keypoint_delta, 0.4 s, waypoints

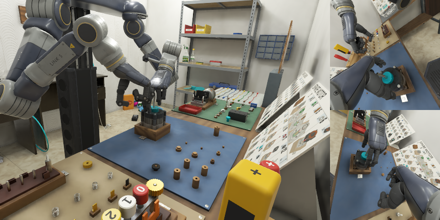R -79 179 547, 0 100 0, 92 0 38, 23, tips 16 21 106, 17 74 108, 6 44 74, -10 40 66, -21 39 60. L -29 216 697, 0 100 1, 39 -1 92, 90, tips 15 6 124, 24 -99 125, 6 -99 125, -10 -40 66, -21 -39 59. Base. Camera 332, 2 32 95, 100 -6 0

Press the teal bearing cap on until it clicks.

R501500500494499498503499502t500500500i500501499m500500500r500500500l500500499 L499500498507498501496501506t500500500i500500500m500500500r500500500l500500500 B500500500
